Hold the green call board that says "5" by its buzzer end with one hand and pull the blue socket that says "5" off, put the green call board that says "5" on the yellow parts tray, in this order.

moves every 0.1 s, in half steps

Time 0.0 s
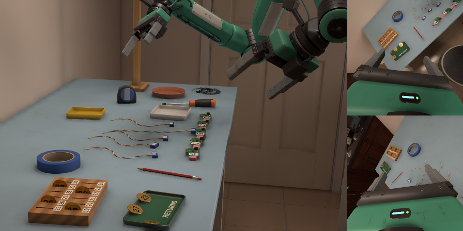C515 R473557633458561432444542572110e571563709 L539556516437567540576542549110e660555496

R503498501 L503498501
Le505486484
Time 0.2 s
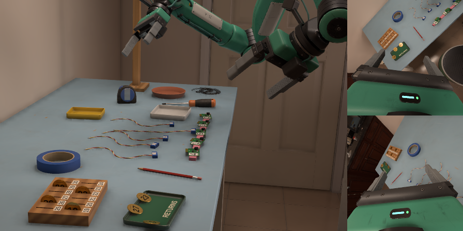C515 R473557633458561432444542572110e571563709 L539556517438567540576542549110e660555496

Le514462459
Le517446446
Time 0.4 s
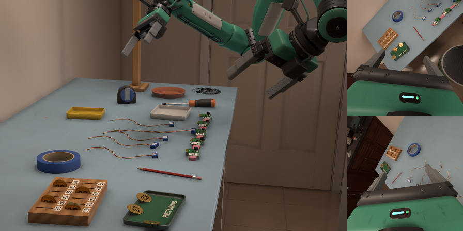C515 R473557633459561432444542572110e571563709 L539556517438567539576542549110e661552492

Le517440444
Le514438447
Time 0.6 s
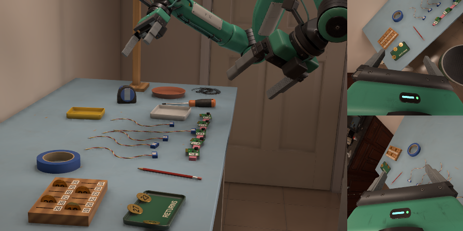C515 R473557633459561432444542572110e571563709 L539556517438567539576542549110e663545486

L502496499e509436451
Le506434456
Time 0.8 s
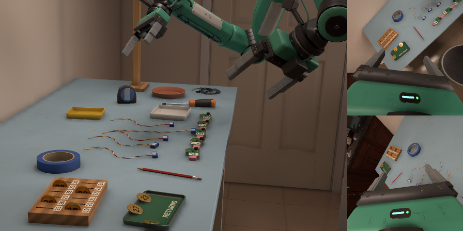C515 R473557633459561432444542572110e571563709 L539556516438567539576542549110e664538481

R507498502502502499460 L503498509503500501460e501446466
R518500509508506493460 L502500537504502499460e491476486
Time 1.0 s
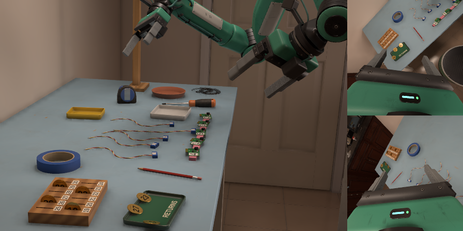C515 R474557633458562433445541573095e571563709 L539556518438567540576542549091e664532477

R529504516513510487460 L500502568508502497460
R532504521514512485462 L495502590509502497478
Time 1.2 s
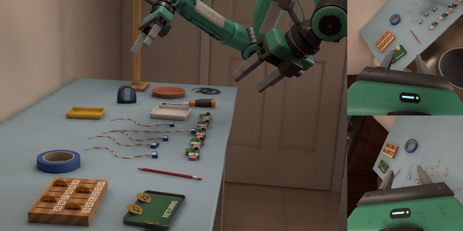C515 R477558635459567439451540577055e571562711 L539556526439567543577539550058e662532477

R534504520514512485500 L494506606511504496500
R532502519514510485500 L493506610511504496500
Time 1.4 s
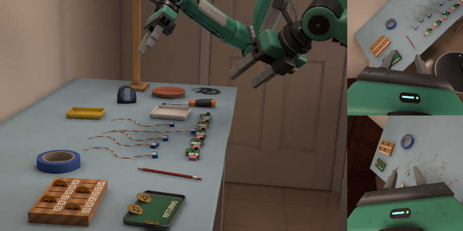C515 R481558637461573444456539581046e572561713 L538557538441566546579536550058e658536479

R533504516514510485500 L495506609511502496500
R534504518516512484500 L495506609513502496500
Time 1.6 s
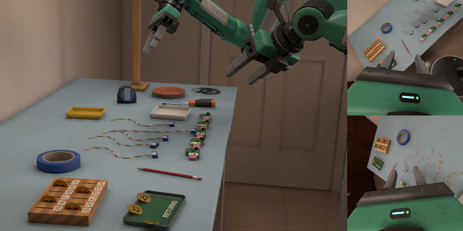C515 R484559638463578449462537585046e571560714 L538558550442565549580532551058e654539483

R536504518516512484500 L495504609513502496500
R536502518514512485500 L494504608511502494500
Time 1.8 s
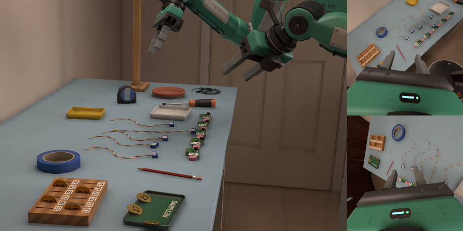C515 R488559640465583456468534588046e571558716 L537559562444564553581528552058e649543487

R534502518514512485500 L497504609511504496500
R534502518514510485500 L497504609513504496500
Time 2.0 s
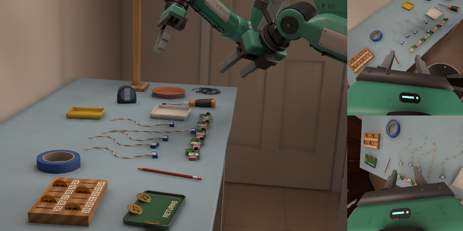C515 R491560642468587461474531591046e570557717 L536559573446562556582524552058e643546492

R536502518516510484500 L495504609513502496500
R536502518516512484500 L496504607511502496500
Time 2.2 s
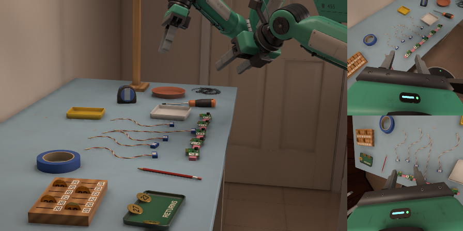C515 R494560644471589466478528593046e569556718 L536560582447561559582521553058e638550498

R536502518514512485500e479470526 L496506607511502496500
R536502518514510485500e476454542 L495506609511502496500e452520557
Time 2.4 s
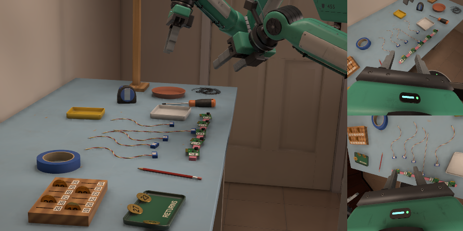C515 R498561646476593473485524596046e567553721 L535561597449559563583516553058e634554505

R536502519516510484500e472446543 L495504609511504496500e450512553
R536502519516512484500e471446539 L496504607513504496500e455516562
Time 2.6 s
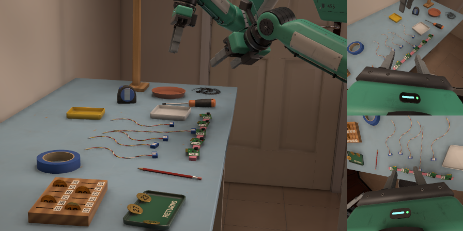C515 R502561648481596480491519598046e565548725 L534561609451557566584513552058e629555510

R537502517514512485500e470446537 L495504605513502496500
R537502517513512483500e469444534 L496504607513502496500
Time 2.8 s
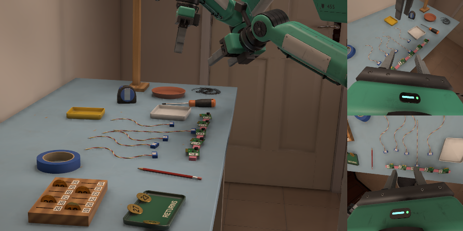C515 R505561650485598486496514599046e562542730 L533562620453555569585508552058e625558518

R536500518513512483500e470444529 L498502606511502496500
R536500518514510485500e469444525 L497504604511502496500
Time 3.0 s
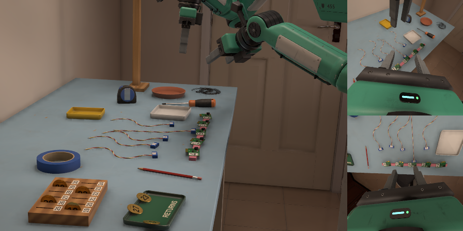C515 R509562652491599491501509600046e559536733 L533563632454553572586505551058e621560527

R537500517514510485500e470444525 L497504596509502497500
R535500516513510487500e474446522 L497502579508502497500
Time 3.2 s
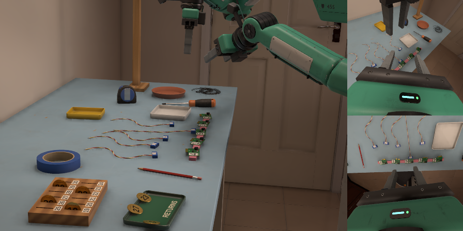C515 R512562654496600496506504600046e556530736 L532563642456551574586502551058e619562535

R530500513509508490500e480450515 L500500555
R520498508506504494500e487464513 L503502528502500499500
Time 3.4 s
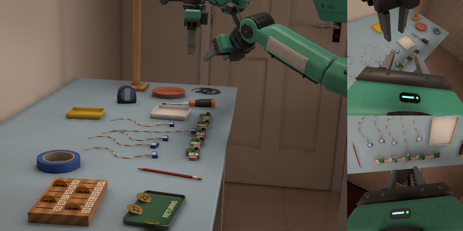C515 R515562655499600500508500600046e554524738 L532563647456550575586501550058e617562540

R511498501e490476508 L503498509
R504498499e494490502
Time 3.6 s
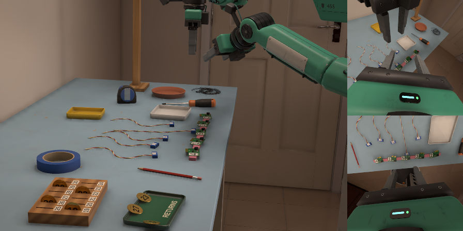C515 R515562655500600500508500600046e553522739 L532564648456550575586500551058e617562541

Re501498502
hold
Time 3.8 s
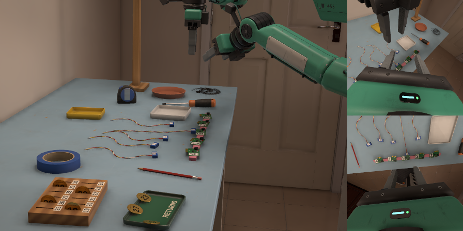C515 R515562655500600500508500600046e553521739 L532563648456550575586500551058e617562541

hold
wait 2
R506496498 L506498498
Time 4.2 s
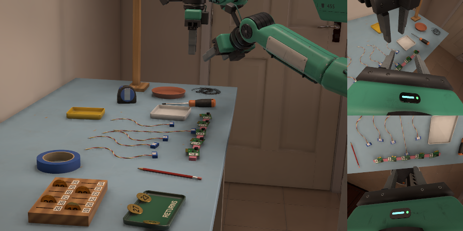C515 R515562655500600500508500600046e553521739 L532563648456550575586500551058e617562541

R506496500
hold
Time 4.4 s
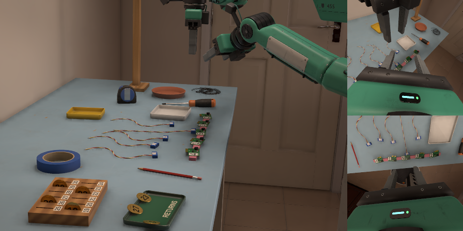C515 R516562655500600500508500600046e553521739 L532563648456550575586500551058e617562541

R504498501 L504498501
hold
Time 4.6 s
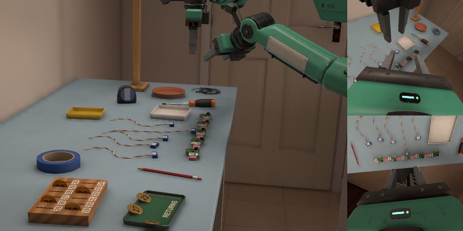C515 R516562655500600500508500600046e553521739 L532563648456550575586500551058e617562541

hold
R502502499 L504500499
R502510499e500512500 L504510501e496512501
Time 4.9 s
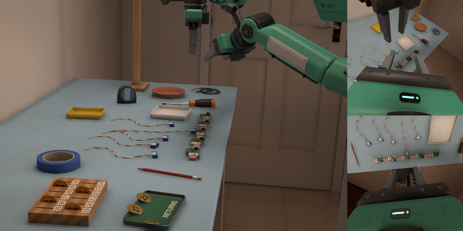C515 R516562655500600500508500600046e553521739 L532564648456550575586500551058e618562541

R504520499e500524500 L503522501e496524501
R504530501e500536500 L502532499e496534501
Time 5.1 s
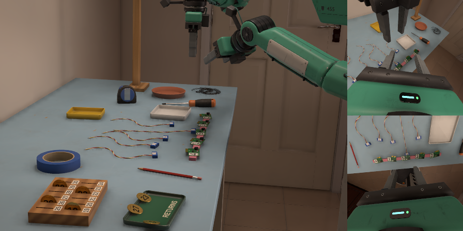C515 R516565655500600500508500600046e553524739 L533566648456550575586500551058e617565541

R502540499e503540501 L502538499e498540501
R502550499e503542501 L502550499e501544502
